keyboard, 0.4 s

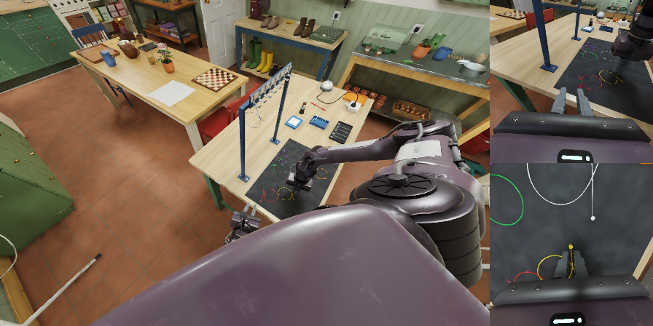R 254 779 364, -1 100 1, 92 1 -38, 10. L 28 705 251, 26 47 84, 95 0 -30, 20. Base. Camera 792, 0 82 57, 100 0 0

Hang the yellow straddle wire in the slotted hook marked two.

R> x6
